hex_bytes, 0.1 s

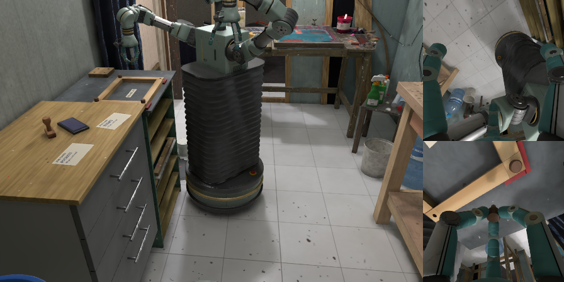R -456 573 1863, -1 100 1, -39 -1 92, 15, tips 0 -16 145, 14 8 145, -12 7 145. L 69 389 1511, 0 100 0, -99 0 15, 142, tips 0 82 147, 71 -41 147, -71 -41 147. Base. Camera 1599, -1 51 86, 100 2 0

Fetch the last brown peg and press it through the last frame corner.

7187297FE800800800FEF8008008008008008008008008008057FF802800800800000800800800800800800800800800800800800
